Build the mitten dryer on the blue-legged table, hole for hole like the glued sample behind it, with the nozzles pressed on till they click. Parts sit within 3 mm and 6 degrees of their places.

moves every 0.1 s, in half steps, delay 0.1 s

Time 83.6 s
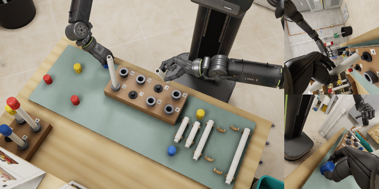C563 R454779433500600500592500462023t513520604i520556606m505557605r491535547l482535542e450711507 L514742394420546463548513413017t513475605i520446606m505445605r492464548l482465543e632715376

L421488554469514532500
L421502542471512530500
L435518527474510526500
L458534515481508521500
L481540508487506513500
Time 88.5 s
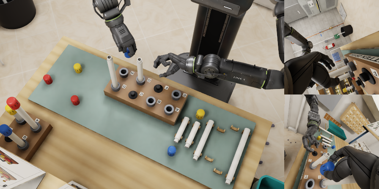C563 R484728412499600500555501416023t514520605i520555605m506556605r491536547l482535542e448700499 L513755406416538462545512411031t513482604i520439605m505439605r492466554l482467549e632735385

R545452469498522499500 L536502436532484467500
R537474476500516500500e503484454 L531502432532484467500
R524496486500510500500e503484474 L526502429532486467500
R514510496e501490493 L523504429532486467500
R504512501e499496504 L522504428532484467500
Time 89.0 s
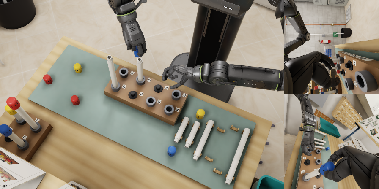C563 R493718406500600500541501409023t514520605i520555605m506556605r491536547l482535542e448697488 L521757392433566466558519421031t513482604i520439605m505439605r492466555l482467550e636720379

R502506501498502499500 L519504428532484467500
L519504428532484467500
L519506428532486467500
L517506427533486468500
L519506425532484467500
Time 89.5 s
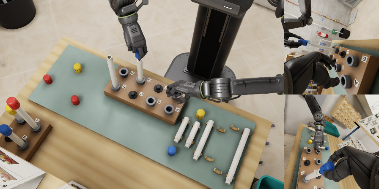C563 R493720405500600500539500408023t514520605i520555605m506556605r491536547l482535542e448696489 L526759376455587478572520433031t513482604i520439605m505439605r492466555l482467550e634713376

L517506427532484467500
L519506425531484468500
L517510427531484468500
L518516430531486468500
L515524440528486468500
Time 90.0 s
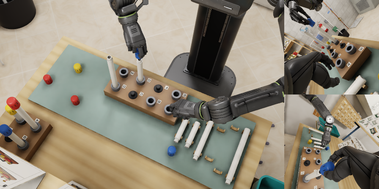C563 R493720405500600500539500408023t514520605i520555605m506556605r491536547l482535542e448696489 L530762360479598498583516446031t513482604i520439605m505439605r492466555l482467550e625712375

L510530452524488473500
L505530471515490481500
L502526488509494489500
L501516498
hold
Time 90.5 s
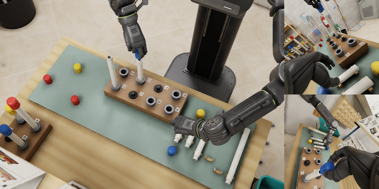C563 R493720405500600500539500408023t514520605i520555605m506556605r491536547l482535542e448696489 L533768351496599513589509455031t513482604i520439605m505439605r492466555l482467550e613713375

hold
hold
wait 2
R502506504 L500518503
R502514504 L500538503
R502520504 L499554504
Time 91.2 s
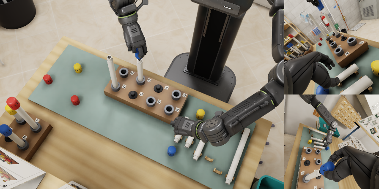C563 R493720405500600500539500408023t514520605i520555605m506556605r491536547l482535542e448696489 L533769351497599514589509456031t513482604i520439605m505439605r492466555l482467550e612714375

R500522503 L498556503t500499500i500502500m500502500
R502522501 L496548505t500497500i500504500m500504500e477520507
R502520501 L498534503i500504500m500504500
R503516502 L500518503t500497500i500505500m500505500
R503514502 Lt500497500i500504500m500504500
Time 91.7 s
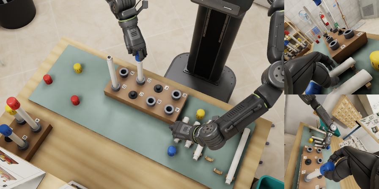C563 R493725406500600500539500408023t514520605i520555605m506556605r491536547l482535542e448698490 L532780352497599514589509456026t513480604i520442605m505442605r492466555l482467550e609719377

R503516502 Li500505500m500505500
R502520501 Lt500497500i500505500m500499500
R502522501 Lt500497500i500505500
R502522501 Li499502499m500503499
R502522501t501525492i498489497 Lt501488497i498506498m500509497r500500498l500500498
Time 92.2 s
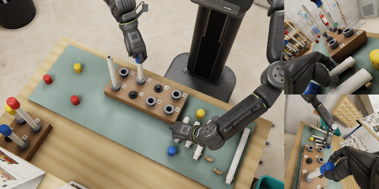C563 R493729406500600500539500408023t514520605i520555605m506556605r491536547l482535542e448700491 L532781352497599514589509456020t513478604i521447606m505445605r492466555l482467550e608719377

R502524501 Lt501485495i498507497m500510496l501500498
R502524501 Li499508497m500507497r500500497
Lt501485495i499509497m499508497l501499498
Lt501485496r500500498
Lr500500498l500500498
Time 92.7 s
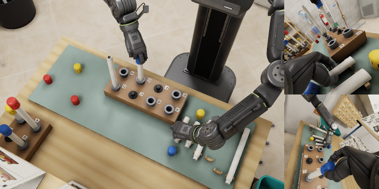C563 R494730406500600499539499408023t513520604i520555605m506556604r491536547l482535542e448701491 L532781352497599513589509456016t513476604i520447605m505447605r492466553l483467548e608719377

Lr500500498l500500498
hold
Lr500500498l500500498
hold
L498502499
L497502498r500499498l500499499
hold
L498500499t501484495i498510497l500499499
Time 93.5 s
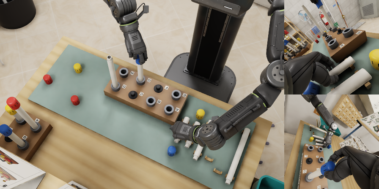C563 R494730406500600499539499408023t513520604i520555605m506556604r491536547l482535542e448701491 L532781352497599514589509456016t513476604i520447605m505447605r492466549l482467544e607719377

Lt502481494i498511497m500509497r499499499l500499499
Lt502479492i498512496m500510496
Lt502478492m500511496
R499516502t501513497i499494498m499494498 L500492500t502482494i499510497m500509497r500499500
R499508502t500501500i500499500m500499500 L500478500t501490497i499506498m500505498
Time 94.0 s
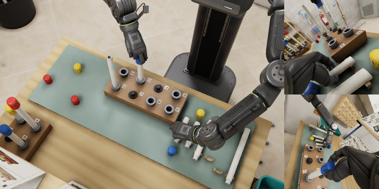C563 R494730406500600499539499408023t513520604i520555605m506556604r491536547l482535542e448701491 L532781352497599513589509456016t513476604i520448605m505448605r491465547l482465543e607719377

R499502502t500499500i500501500m500501500 L501458506t500491498m499504499
R500496503t500499500i500502500m501502500 L503438518t500492498i499505498
R502490504t500499500i500503500m500502500 L509422540t500492498
Rt500498500i500503500m500503500 L516412567i500504499
R505486504t500493499i500509500m500509500r500498502l500499503 L520412590t501491498e573450489
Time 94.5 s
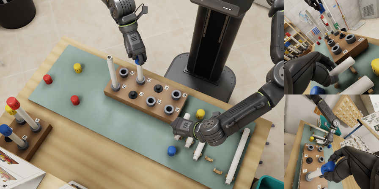C563 R493730405500600500539500408028t513517605i520557605m506559604r491536547l482535542e448701491 L532772354497599513589508456017t512477604i520448605m505447606r491464547l482465543e613715375

R503476502t500494500m500507501r500498503 L522418607t501490498e572450493
R501462506500498500500t500496500r500498505l501498505 L524426617i499505498e564454497
R496452515m499501501r500500504l500499502 L525432622e554456500
R487456533500494500500r500500503l501498503 L525436625
R474470556500492500500t500501500 L524438627
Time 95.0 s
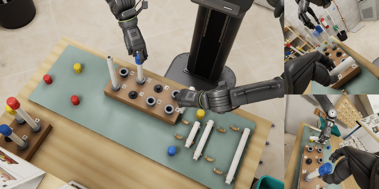C563 R493724406500600500540500408042t513511604i520566605m506566605r491534552l482533547e448699491 L536755375497599512589508456017t513477604i520448605m505447606r491464547l482465543e629704374

R454496568500490500500r500500502l501499502 L515436625
R429522566500490500500 L505434622
R408544554502488501500r500500502 L493432612496504505500
R395558539502488501500l500500501 L480434599486506514500e474446497
R389564527502488501500 L465434585475510521500e463444496
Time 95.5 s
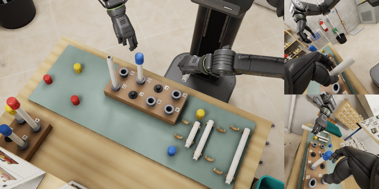C563 R482724418500600500546499411042t513512604i520566605m505566606r492534554l482532549e448697507 L538741401496599512589509455017t513477604i520448605m505447606r491464547l482465543e633695374

R387568520500488500500l500501501 L454436573470512528500e451446497
R388570518500488500500 L443436559466512529500t501493498i500504499m500504498
R388570515499486502500 L434440547465512531500t501494499i500503500m500503499
R388572515500486503500 L424442534465512531500r500500501l500500501
R389572514500488503500 L420446523467512532500t500493498i499504499
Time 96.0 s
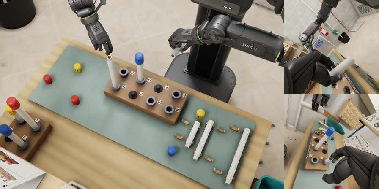C563 R457739423501600500555499416042t513512604i520566605m505566606r492534555l482533550e450699515 L527727415478597491583513446017t513477604i520447605m505447605r491464547l482465543e622684373

R392570514500488503500 L415450514467512532500t500491498
R398566513500488503500e494520459 L414454505465512531500i499505498m500504498l501500500
R409562512500488503500 L412460501464512533500r500500499
R420556510500490503500 L410464497464512533500l500500499
R440552508500492503500 L408474496464512533500
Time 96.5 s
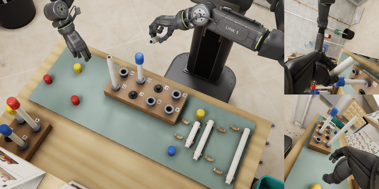C563 R433754426501600500562499422042t513512604i520566605m505566606r492534555l482533550e449703508 L507717417456585470574516435017t513477604i520448605m505447605r492464548l482465544e607679375

R458550505500494503500 L404486495464512533500
R475542503500496503500 L407508495464512533500
R489532501 L411534496464512533500
R497522500 L425558494464510533500
L443580495464510533500
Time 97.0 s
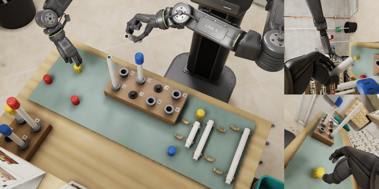C563 R424765427501600500566500425042t513512604i520566605m505566606r492534555l482533550e449708502 L486715416435562456564513425017t513477605i520448605m505447605r492464547l481465543e592685378

R504502501500498500500 L461596497464510533500
L477606497462512531500
L490608500462512531500
L498608499466510529500
L504596501470508525500t501490497i500504499
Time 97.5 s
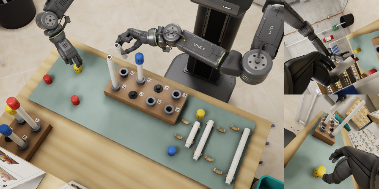C563 R423766427500600500566500425042t513512604i520566605m505566606r492534555l482533550e449708501 L476735415419529449554505416017t513477605i520448605m505448605r492464547l481465543e589719383

L504582501477506520500
L506562502483504515500t501492497i500503499m500503499
L504546501t501494498m500503499
L504528501r500500501l501500501
Lt500494499
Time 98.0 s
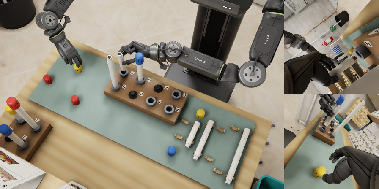C563 R423766427500600500566500425042t513512604i520566605m505566606r492534555l482533550e449708501 L476749415415513449551500414017t513477604i521447605m505447605r492464547l481465543e593735389

hold
hold
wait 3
L504498501
L506498502
hold
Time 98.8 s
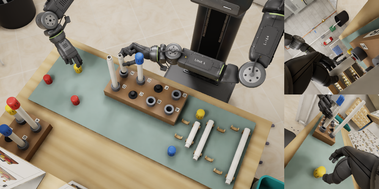C563 R423766427500600500566500425042t513512604i520566605m505566606r492534555l482533550e449708501 L476751415415512449551500414018t513477604i520448605m505447605r492464548l482465544e594737390

hold
hold
R503518500 L502500501499500502500
R503538500 L502500504498500503500
R503554502 L502502504496500505500
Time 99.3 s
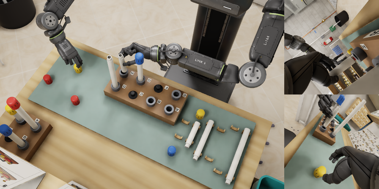C563 R424768427501600500566500425042t513512604i520566605m505566606r492534555l482533550e449709501 L476751415415512449551500414018t513477604i520448605m505447605r492464548l482465544e594737390

R503556502t500503500i500497500m500497500 L503502505498500506500
R503546502t500505500i500495500m500495500 L502504504
R504532501t500505500m500495500 L503506502
R503518500t500505500i500495500m500494500 L503508502
Rt500504500i500495500m500494500 L504508501
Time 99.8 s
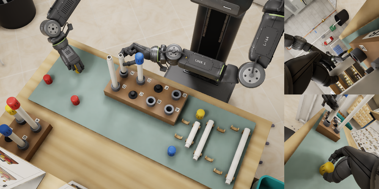C563 R424778427501600500566500425033t513516605i520562605m505561606r492534555l482533550e450713498 L476752416414509449551500414018t513477604i520448605m505447605r492464548l482465544e595741392

Rt500504500i500495500m500494500 L503508500
Rt500504500i500495500m500494500 L503508500
Rt500499500i500495500m500500499 L502508501
Rt500503500i500499500m500498499 L503508502
Rt500508498i500498499m500496498r500500499l500500499 L502506501
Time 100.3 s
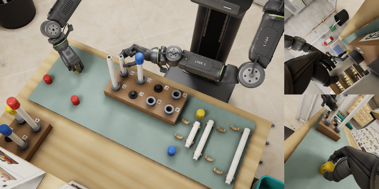C563 R424779427500600500566500425027t513517605i520556606m505557606r492534555l482533550e450714498 L476754416414509449551500414018t513477604i520448605m505447605r492464548l482465544e595743393

R503498502t501511498m500495499r500500497l500500498 L503504500
Rt501509498m500496499 L503502500
Ri499497500m500495499l501500498
Rr500500498l501500498
Ri499496499r500500498
